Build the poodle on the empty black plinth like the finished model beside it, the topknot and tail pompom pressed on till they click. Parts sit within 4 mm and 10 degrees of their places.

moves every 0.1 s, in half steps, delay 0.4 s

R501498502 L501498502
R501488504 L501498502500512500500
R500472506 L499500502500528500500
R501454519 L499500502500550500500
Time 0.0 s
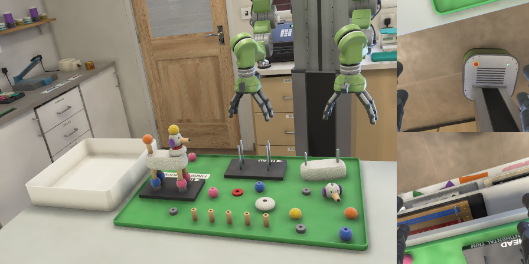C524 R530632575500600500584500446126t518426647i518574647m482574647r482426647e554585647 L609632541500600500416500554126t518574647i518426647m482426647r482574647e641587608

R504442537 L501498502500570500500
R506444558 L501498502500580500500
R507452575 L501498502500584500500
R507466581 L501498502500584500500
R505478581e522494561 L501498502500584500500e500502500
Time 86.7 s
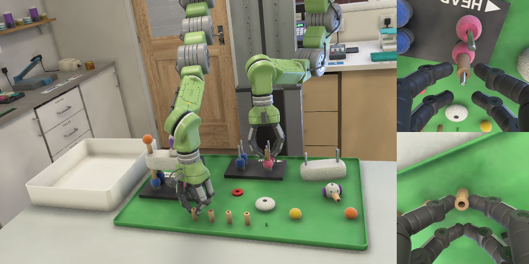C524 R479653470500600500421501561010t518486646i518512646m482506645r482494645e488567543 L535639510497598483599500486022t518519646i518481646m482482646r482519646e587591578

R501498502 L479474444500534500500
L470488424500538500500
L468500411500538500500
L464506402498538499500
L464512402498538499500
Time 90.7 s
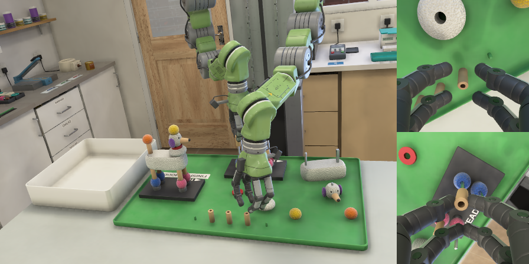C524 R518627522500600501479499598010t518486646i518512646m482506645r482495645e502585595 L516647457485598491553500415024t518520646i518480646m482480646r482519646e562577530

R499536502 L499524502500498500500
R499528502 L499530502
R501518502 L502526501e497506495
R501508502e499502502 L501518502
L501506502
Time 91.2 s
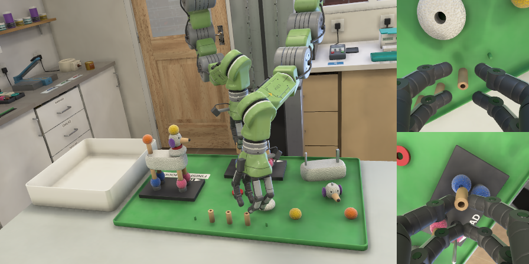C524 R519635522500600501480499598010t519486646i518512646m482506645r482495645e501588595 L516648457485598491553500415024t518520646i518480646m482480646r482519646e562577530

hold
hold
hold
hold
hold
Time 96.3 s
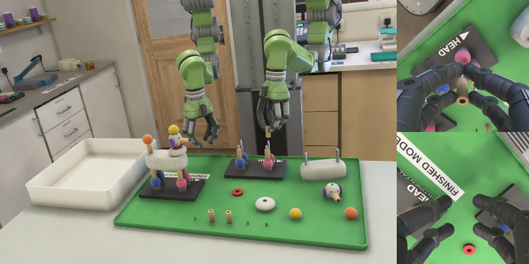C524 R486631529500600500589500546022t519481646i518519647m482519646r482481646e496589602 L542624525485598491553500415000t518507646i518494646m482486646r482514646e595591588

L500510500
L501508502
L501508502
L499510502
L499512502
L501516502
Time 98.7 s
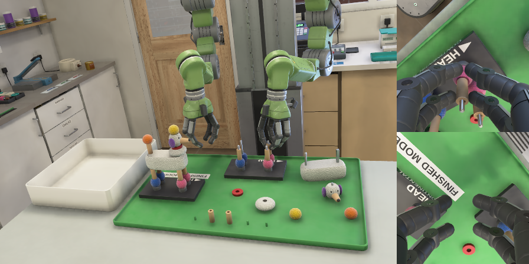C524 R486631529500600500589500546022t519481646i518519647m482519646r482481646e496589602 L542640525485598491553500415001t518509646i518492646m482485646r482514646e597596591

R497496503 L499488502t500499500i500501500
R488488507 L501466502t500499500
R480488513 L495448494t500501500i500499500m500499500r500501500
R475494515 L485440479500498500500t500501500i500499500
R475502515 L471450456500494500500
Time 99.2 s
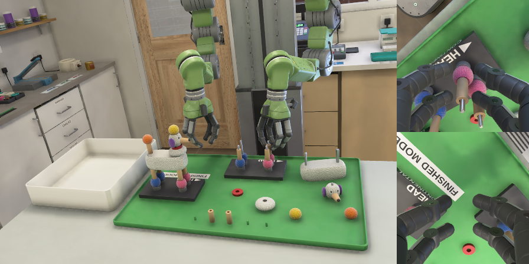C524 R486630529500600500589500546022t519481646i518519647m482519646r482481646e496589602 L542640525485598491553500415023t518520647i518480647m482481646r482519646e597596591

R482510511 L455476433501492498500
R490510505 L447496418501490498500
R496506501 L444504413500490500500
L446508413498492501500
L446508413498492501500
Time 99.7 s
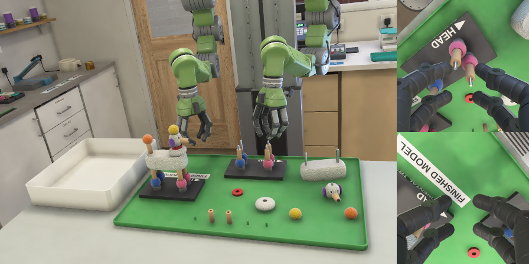C524 R480629532500600500589500546022t519481646i518519647m482519646r482481646e495588604 L538627518485598490555500417024t518520647i518480647m482480646r482520646e592593584

L448510416498492501500
L448512416498494501500
L446514415498494501500
L446518413498494501500
L451526419498494501500
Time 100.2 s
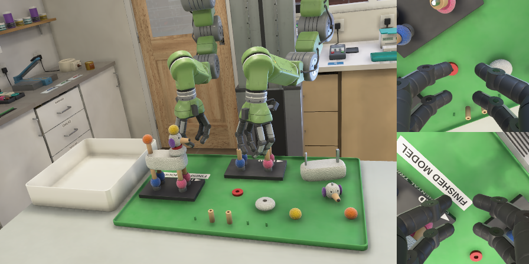C524 R479631532500600500589500546022t519481646i518519647m482519646r482481646e495589605 L524629496487599490561501421024t518520647i518480647m482480646r482520646e576589562

L455532426496494501500
R501498502 L463540441
L475544457498498501500
L486544475
L493540488
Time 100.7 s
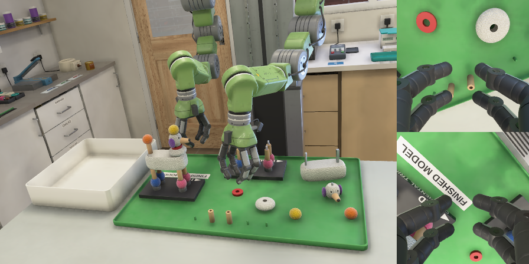C524 R479631532500600500589500546022t519481646i518519647m482519646r482481646e495589605 L509635471488599490566501425024t518520647i518480647m482480646r482520646e562581542

L499530498
hold
hold
L501500502
hold
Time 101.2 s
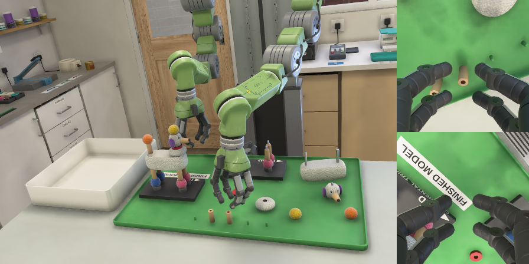C524 R479631532500600500589500546022t519481646i518519647m482519646r482481646e495589605 L503646461488599489567500426024t518520647i518480647m482480646r482520646e555574532

L502508501
L502524501498500501500
L502532501
L503530503
L501518502
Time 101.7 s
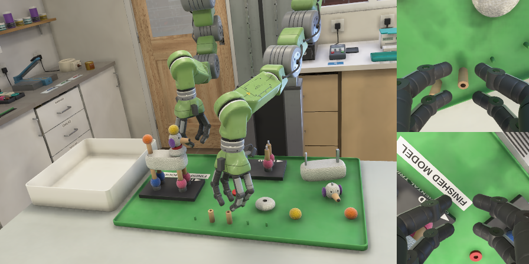C524 R479631532500600500589500546022t519481646i518519647m482519646r482481646e495589605 L503647461487599489567500426024t518520647i518480647m482480646r482520646e555575532

hold
hold
Lt500497500i500503500m500502500r500497500
Lt500495500i500505500m500505500r500495500
Lt500495500i500505500
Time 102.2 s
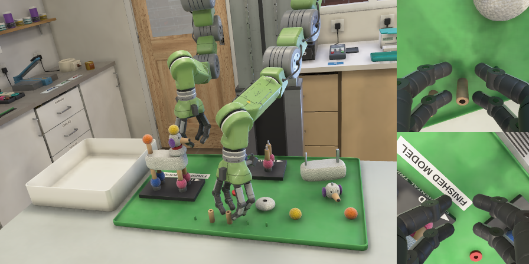C524 R479631532500600500589500546022t519481646i518519647m482519646r482481646e495589605 L503654461487598488567500426024t518520647i518480647m482480646r482520646e555575531

Lt500495500i500505500m500505500r500495500
Lt500495500i500505500m500505500r500495500
Lt500495500i500505500m500505500r500495500
Lt500495500i500506500m500499500r500500499
Lt500495500i500506500m500499500r500500499
Lt500495500i500506500
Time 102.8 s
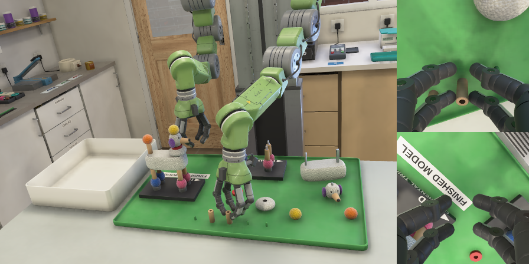C524 R479631532500600500589500546022t519481646i518519647m482519646r482481646e495589605 L503654461487598488567500426012t518514647i518486647m482485647r482514647e555576531

Lt500499500i500502499m500504499r500497500
L502496501t500497498i500506497m500509497r500492498
L502482501t500493496i500512493m500515494r500486495
L503464503t500490494i500515491m500518492r500483492
L504444514t500497498i500505497m500508497r500493497
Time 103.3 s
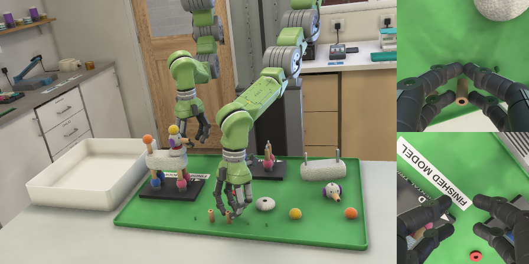C524 R479631532500600500589500546022t519481646i518519647m482519646r482481646e495589605 L503654461487598488567500426000t518507647i518493647m482484647r482514646e555576531

L507430525t500499499i500502499m500505498r500496498e512516522
L513428548t500500499e518530537
Re499502498 L519432570i500502499e525530551
L523442586
L524452595t500498500
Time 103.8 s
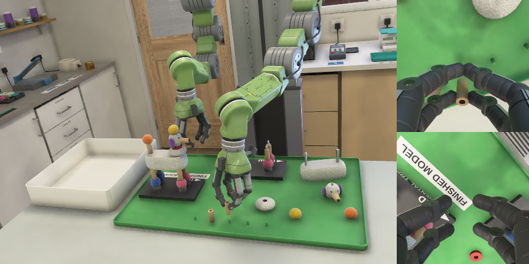C524 R479631532500600500589500546022t519481646i518519647m482519646r482481646e495589605 L504645463487598487567500426000t518506645i518494645m482487646r482513646e556577533

L525464597502502499500i500503499
L525470599
L526476602
L526478602i500503499
L526482602
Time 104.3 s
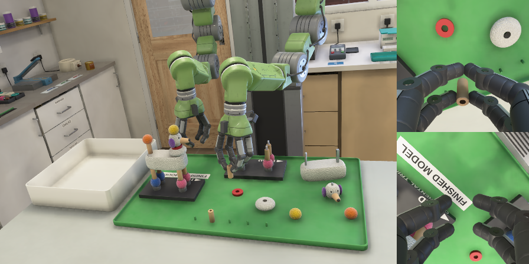C524 R479631532500600500589500546022t519481646i518519647m482519646r482481646e495589605 L509629483487598487567499426000t518507646i518494645m482487646r482514646e563585548

L526486602
L524490595
L523496586
L520502575502502499500
L515506561
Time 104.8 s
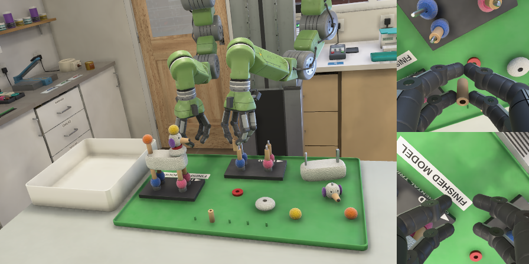C524 R479631532500600500589500546022t519481646i518519647m482519646r482481646e495589605 L514624508487598487567499426000t518507646i518494646m482487646r482514646e574589567

L510510543
L507514527
L504510514
L503504505
hold
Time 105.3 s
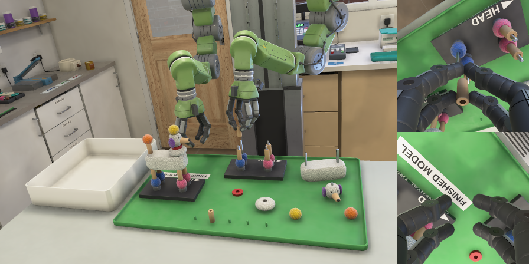C524 R479631532500600500589500546022t519481646i518519647m482519646r482481646e495589604 L520623529487598487566499425000t518507646i518494646m482487646r482514646e586590579

hold
L499504502e496514499
L499510502e496516499
L499510502e500510500
L501508502e501504502
L501510502e501504502
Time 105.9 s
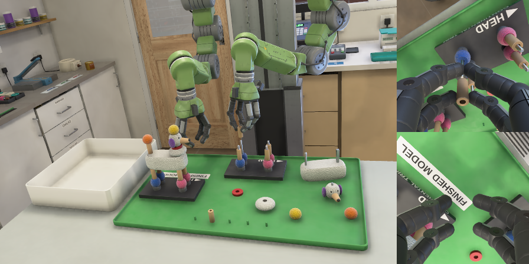C524 R479631532500600500589500546022t519481646i518519647m482519646r482481646e495589604 L520625533487598488566500425000t518507646i518494646m482487646r482514646e588590581

L501510502e505502504
L501512502
L501516502
L501528502
L501538502
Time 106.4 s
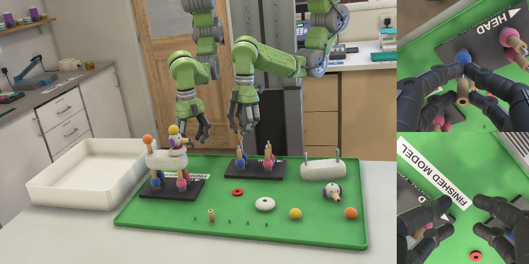C524 R479631532500600500589500546022t519481646i518519647m482519646r482481646e495590604 L520627533487598488566500425000t518507646i518494646m482487646r482514646e588593581

L502538501
L502532501
L501522502
L501514502
hold
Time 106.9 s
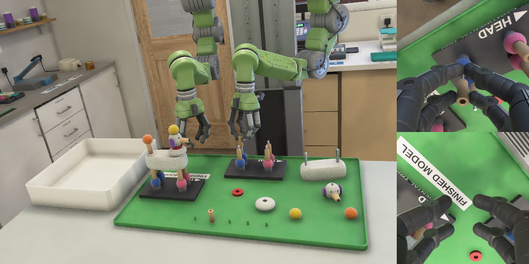C524 R479631532500600500589500546022t519481646i518519647m482519646r482481646e495590604 L520633533487598488566500425000t518507646i518494646m482487646r482514646e589595582

hold
hold
Lt500499500i500501500m500504499r500495499
Lt500504500i500496500m500500499r500499499
Lt500510501i500490501m500496500r500504500
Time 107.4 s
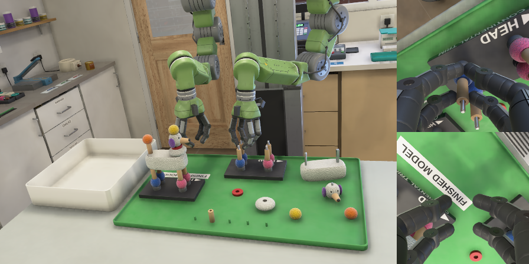C524 R479631532500600500589500546022t519481646i518519647m482519646r482481646e495590604 L520640533487598488566500425000t518507646i518494646m482487646r482514646e590596583

Lt500511501i500488501m500495500r500505500
Lm500495501r500505501
L501500502t500503500m500497500r500503500
Lm500499500r500501500
hold
L501486502
L501464502
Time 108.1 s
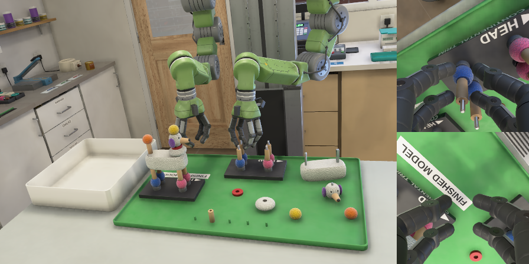C524 R479631532500600500589500546022t519481646i518519647m482519646r482481646e495590604 L520640533487598488566500425019t518518647i518483647m482482646r482518647e590596583

L516448496502500499500
L541442489506500495500
L568450481506500493500
L589468474507500492500
L598484471507500490500
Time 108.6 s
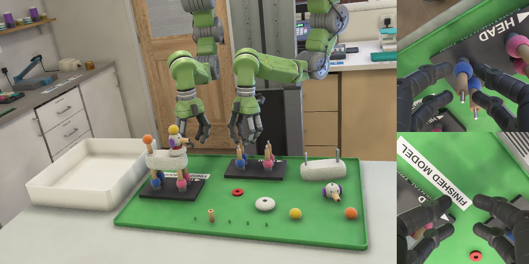C524 R479631532500600500589500546022t519481646i518519647m482519646r482481646e495590604 L521635533487598488566500425022t518519647i518481647m482481646r482519647e590595582

L596494472507500490500
L586502476507500492500
L573510480507500492500
L555518485504500493500
Re500502500 L534522491504500493500e501496504
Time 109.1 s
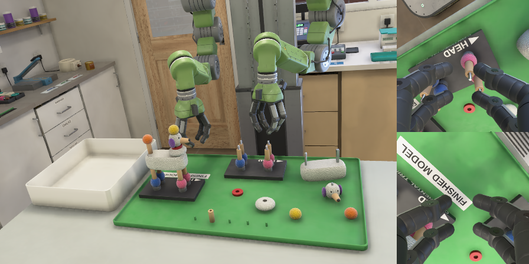C524 R479631532500600500589500546022t519481646i518519647m482519646r482481646e495590604 L542626527493600495566500425022t518519647i518481647m482481646r482519647e593590585

L518518495e501494502
Le501498502
L501502502
hold
hold
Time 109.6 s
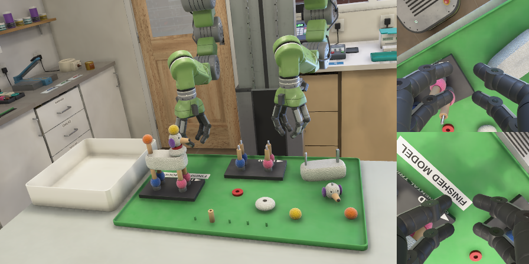C524 R479631532500600500589500546022t519481646i518519647m482519646r482481646e495590604 L557630522499600500566501425022t518519647i518481647m482481646r482519647e593589587

B496500500
B486500500
B475500500
B473500500
B482501500
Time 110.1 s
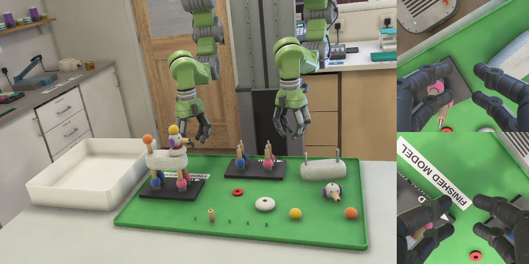C524 R479631532500600500589500546022t519481646i518519647m482519646r482481646e495590604 L557631522500600500566500425022t518519647i518481647m482481646r482519647e593588587

hold
hold
L494508477
hold
hold
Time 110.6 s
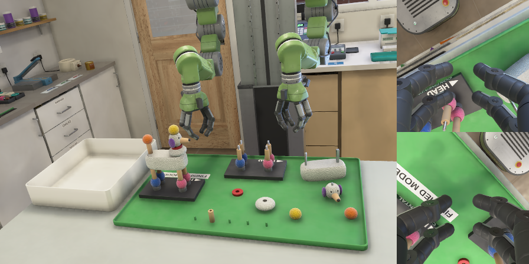C524 R483630545500600499589501546022t519481646i518519647m482519646r482481646e499590614 L561629535499600499566500425022t518519647i518481647m482481646r482519647e597588598

hold
hold
hold
hold
L498500493
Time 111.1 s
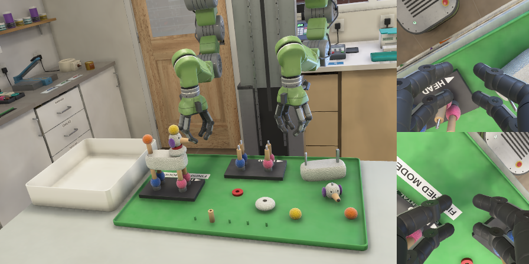C524 R482631540500600501589500546022t519481646i518519647m482519646r482481646e498590613 L560631530500600501566501425022t518519647i518481647m482481646r482519647e597588596

L492494483500508500500t500506500i500494500m500494500r500506500
L488490471500516500500t500512500i500489500m500489500r500511500
R501498504 L484494456500520500500t500516500i500484500m500484500r500516500
L482500442500524500500t500517500i500482500m500482500r500518500
L483508430498528499500t500513500i500486500m500486500r500514500e469500437
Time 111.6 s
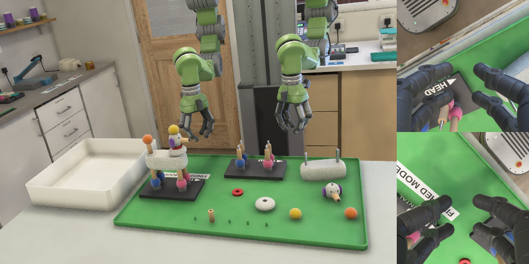C524 R482631542500600500589500546022t519481646i518519647m482519646r482481646e498590614 L561630531500600500565500424022t518519647i518481647m482481646r482519647e597588597

L488516421498530499500
L499522425498530499500
L511522434498532501500
L525522451498532501500
L537522465498532499500
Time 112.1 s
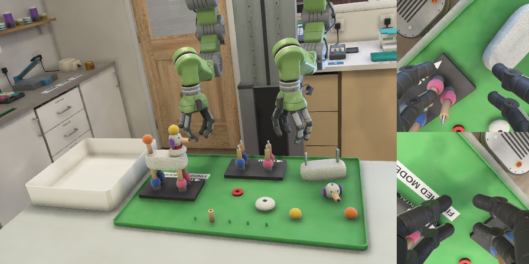C524 R482630542500600500589500546022t519481646i518519647m482519646r482481646e498590614 L556631515500600501547500412065t518541647i518460647m482460647r482540647e590588584

L550522479498530499500
L555520491498530501500
L551520503498526499500
L545518509498522499500
L535514510500518500500
